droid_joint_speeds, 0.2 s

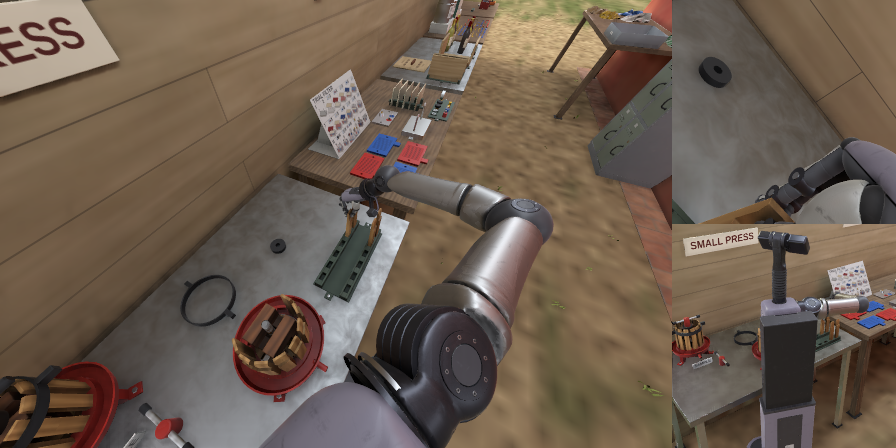R joints 116 92 47 96 -76 -39 -28, 454 -396 145, 0 0 -100, 92 38 0, 3, tips 13 29 105, 20 44 106, 5 46 105, -8 34 50. Torso joints 847. Base. Head -40 52. Camera 108 -51 712, 47 -39 -79, -64 -77 0

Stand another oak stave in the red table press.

[0.18, 0.14, 0.22, 0.14, -0.16, -0.40, 0.13, 1.00, 0.000, 0.000, 0.000, 0.000, 0.000, 0.000, 0.000, 0.000, 0.000, 0.000, 0.005, -0.008, 0.000, 0.000, 0.000, 0.00, 0.00, 0.00]
